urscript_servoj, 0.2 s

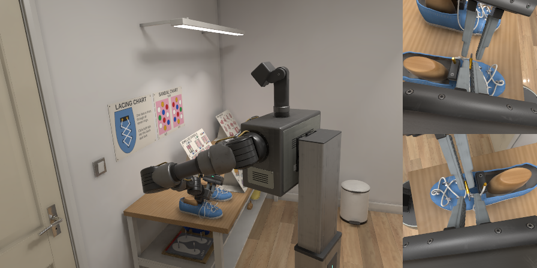R joints 80 21 -111 88 -33 9 48, 515 -15 98, -6 59 -80, 95 29 14, 17. L joints 71 31 -110 106 -14 -21 -115, 503 22 103, 31 -67 -67, -95 -29 -14, 5. Torso joints 845. Base. Camera -528 1070 852, 68 -69 -25, -73 -68 -7
servoj([1.3883, 0.3633, -1.9431, 1.5410, -0.5705, 0.1538, 0.8329]) # right
rq_move(215) # right
servoj([1.2344, 0.5416, -1.9126, 1.8509, -0.2406, -0.3647, -1.9995]) # left
rq_move(244) # left
set_torso([0.845])
set_base([0.000, 0.000, 0.0000])

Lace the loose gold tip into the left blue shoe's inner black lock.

servoj([1.4011, 0.3827, -1.9449, 1.5412, -0.5773, 0.1792, 0.8167]) # right
servoj([1.2542, 0.5448, -1.9123, 1.8660, -0.2657, -0.3667, -1.9857]) # left
rq_move(255) # left
